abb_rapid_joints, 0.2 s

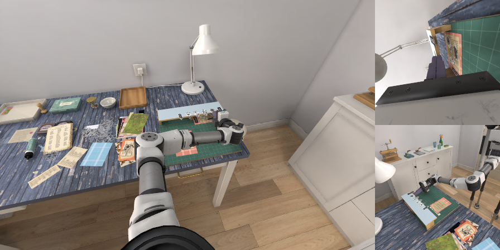R joints -6 75 104 92 2 -83 -11, 842 -360 820, 96 -6 -26, -26 1 -97, 0. Torso joints 585. Camera 248 -24 1381, 69 -21 -70, -29 -96 0
MoveAbsJ [-6.0,75.3,103.5,91.7,1.7,-82.7,-11.3], vmax, fine, tool0;
g_MoveTo 0.0;
Set_torso [585.5];

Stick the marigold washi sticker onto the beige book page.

MoveAbsJ [-7.2,76.1,102.6,94.3,0.7,-83.9,-10.2], vmax, fine, tool0;
